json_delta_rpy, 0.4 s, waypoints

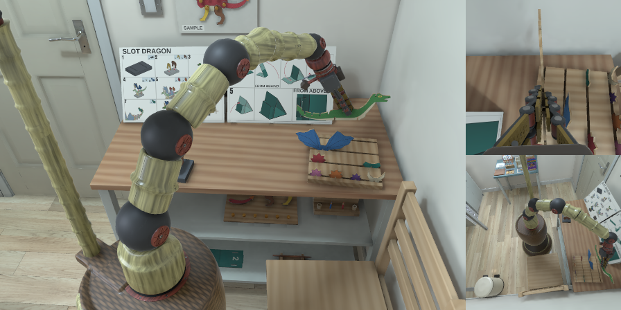R 835 -169 898, 29 -43 -86, -83 -55 0, 3. Base. Camera -315 -550 1691, 60 47 -65, 59 -81 -4

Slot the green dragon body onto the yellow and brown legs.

{"arm": {"position": {"x": -67.4, "y": 66.1, "z": 52.7}, "rotation": {"roll": 2.4, "pitch": 2.3, "yaw": 25.3}, "grip": 0.00}, "base": {"forward": 0.2, "left": 0.1, "turn_left": 0.0}}
